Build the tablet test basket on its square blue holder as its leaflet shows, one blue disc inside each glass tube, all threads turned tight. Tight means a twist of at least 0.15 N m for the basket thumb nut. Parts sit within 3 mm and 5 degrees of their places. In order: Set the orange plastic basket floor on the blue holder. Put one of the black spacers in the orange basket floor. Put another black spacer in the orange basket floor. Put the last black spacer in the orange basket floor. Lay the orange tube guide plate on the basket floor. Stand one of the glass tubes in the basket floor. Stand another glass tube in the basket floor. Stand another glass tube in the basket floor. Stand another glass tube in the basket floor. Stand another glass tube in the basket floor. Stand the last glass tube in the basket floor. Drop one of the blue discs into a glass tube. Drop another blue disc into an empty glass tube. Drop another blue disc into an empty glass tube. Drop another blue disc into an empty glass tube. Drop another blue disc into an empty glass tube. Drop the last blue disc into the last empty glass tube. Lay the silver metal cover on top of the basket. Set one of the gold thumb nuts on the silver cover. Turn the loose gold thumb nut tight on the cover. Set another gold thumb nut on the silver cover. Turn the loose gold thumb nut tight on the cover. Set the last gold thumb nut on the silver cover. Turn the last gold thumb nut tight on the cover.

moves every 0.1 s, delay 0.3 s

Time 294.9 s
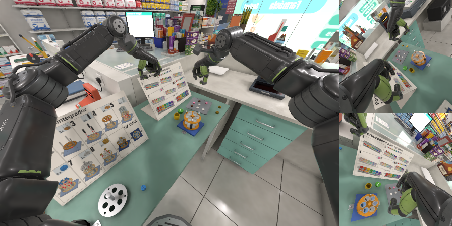C542 R541563381500600501468500595020t517522607i517572608m506543574r490540566l478539559e583532292 L482557378502600500413501452016t517475607i517431608m507456574r490459566l479461560e420537312

B513498548
B516498557
R500499499 B517498565
B518498571
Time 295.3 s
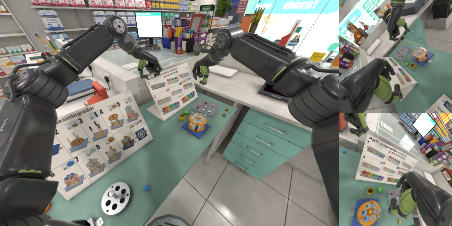C541 R541563381500600501467499595020t517522607i517572608m506543574r490540566l478539559e583533292 L482556379501600500413501452016t517475607i517431608m507456574r490459566l479461560e420537312

B520498575
B521497578
B521497578
B520497578
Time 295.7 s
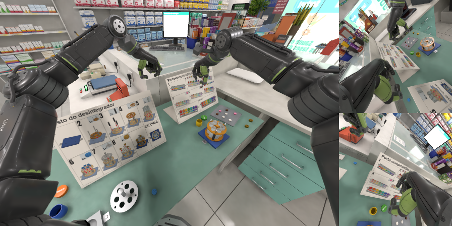C542 R541563381500600500467500595020t517522607i517572608m506543574r490540566l478539559e583533292 L482557378501600500413501452016t517475607i517431608m507456574r490459566l479461560e420537311

B520498575
B519498571
B517498565
B515498558
